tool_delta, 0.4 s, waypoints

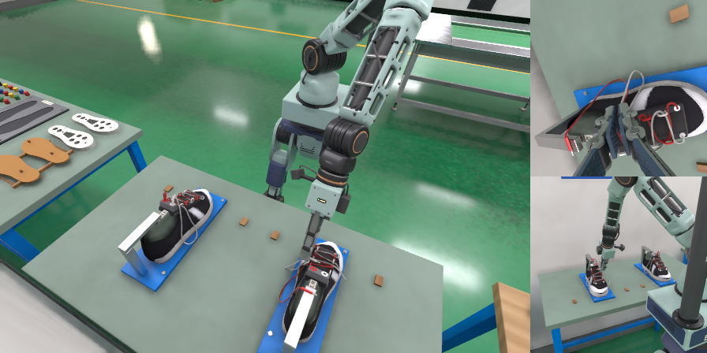R 107 560 314, -21 89 -40, 41 45 79, 4. Base. Camera 698, 1 71 71, 100 -2 0

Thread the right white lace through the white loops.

R484497490497522514496
